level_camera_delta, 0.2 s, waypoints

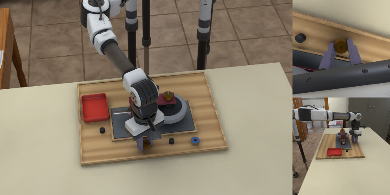R -17 1197 938, 0 100 0, -81 0 -59, 27. Base. Camera 1227, -1 73 69, 100 1 0

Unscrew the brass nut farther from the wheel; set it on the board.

R500506500500500500513 B499500500
